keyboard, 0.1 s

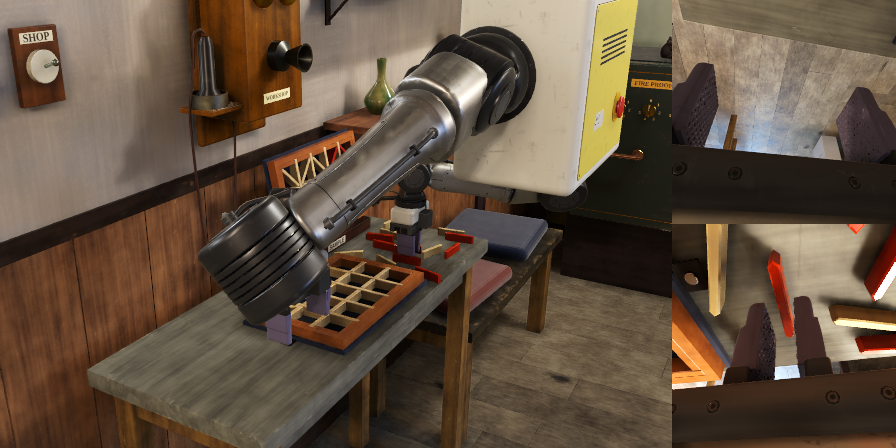R 160 628 1525, 0 100 1, 49 0 87, 18. L -59 529 999, 1 100 1, 52 -1 85, 94. Camera 668, 0 35 94, 100 1 0

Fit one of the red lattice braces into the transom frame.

R> a1 f2 w1 z5
